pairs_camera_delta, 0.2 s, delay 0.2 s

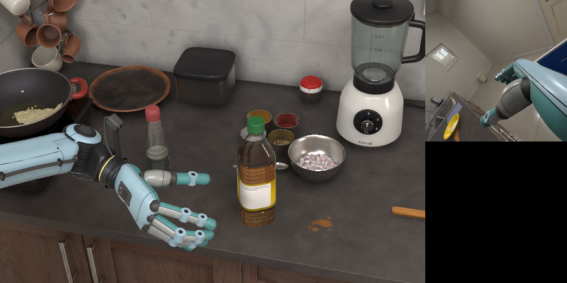R -17 110 1286, 97 12 21, 8 67 -74, 102, tips 18 -4 149, 25 114 151, 5 119 150, -15 118 145, -33 118 125. Camera 2005, -4 -79 -61

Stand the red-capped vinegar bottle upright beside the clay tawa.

position x=-52 y=-10 z=+98 rotation rx=-2.6 ry=-14.8 rz=-10.6 grip=-3 thumb thumb_x=+0 thumb_y=+0 thumb_z=-1 index index_x=+0 index_y=+4 index_z=-2 middle middle_x=+0 middle_y=-4 middle_z=+0 ring ring_x=+0 ring_y=-2 ring_z=+0 little little_x=+0 little_y=+1 little_z=+0
